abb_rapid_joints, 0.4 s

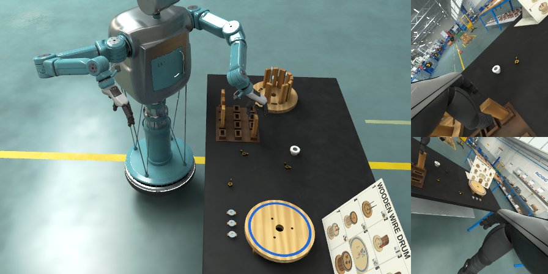R joints 93 107 -65 133 -92 72 -151, 358 -419 1102, 0 0 -100, 100 0 0, 96, tips 15 -12 123, 21 106 124, 4 106 125. L joints 107 1 -113 54 75 -82 101, 650 96 996, 0 0 -100, -71 -71 0, 29, tips 15 -17 125, 15 -77 125, 6 -43 74. Torso joints 305. Base. Camera 1451 -1032 2157, -51 51 -69, 69 72 2
T_ROB_R: MoveAbsJ [92.9,106.6,-64.6,132.8,-92.0,71.9,-150.9], vmax, fine, tool0;
T_ROB_R: g_MoveTo 96.0;
T_ROB_R: Set_thumb [15.0,-11.9,123.1];
T_ROB_R: Set_index [21.2,105.6,124.2];
T_ROB_R: Set_middle [4.1,106.2,125.3];
T_ROB_L: MoveAbsJ [106.8,1.3,-113.4,54.4,74.5,-82.2,100.5], vmax, fine, tool0;
T_ROB_L: g_MoveTo 28.8;
T_ROB_L: Set_thumb [14.8,-16.6,124.5];
T_ROB_L: Set_index [15.0,-77.4,125.5];
T_ROB_L: Set_middle [6.1,-43.5,73.7];
Set_torso [305.0];
Set_base [0.0,0.0,0.0];

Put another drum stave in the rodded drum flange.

T_ROB_R: MoveAbsJ [92.9,106.6,-64.6,132.8,-91.9,71.8,-151.0], vmax, fine, tool0;
T_ROB_L: MoveAbsJ [104.8,0.8,-113.9,53.6,73.1,-81.0,101.6], vmax, fine, tool0;
T_ROB_L: Set_thumb [14.9,-16.6,124.5];
T_ROB_L: Set_index [14.8,-76.7,125.5];
T_ROB_L: Set_middle [6.2,-43.5,73.9];
Set_base [0.2,0.0,0.0];
